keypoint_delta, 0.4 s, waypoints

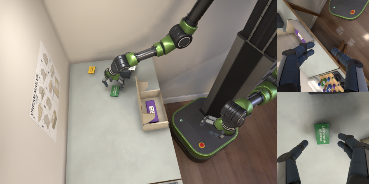R -169 1111 771, 1 100 0, 100 -1 -10, 79, tips 0 -49 146, 12 48 147, -12 48 146. L 331 988 427, -35 87 35, 61 50 -62, 45, tips 0 31 145, 12 -30 147, -12 -31 147. Base. Camera 1180, -1 84 54, 100 1 0

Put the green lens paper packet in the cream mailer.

R500520500493499500502501499t500500500i500500500m500500500 L500500499503503497497498503t500500500i500500500m500500500 B501500500
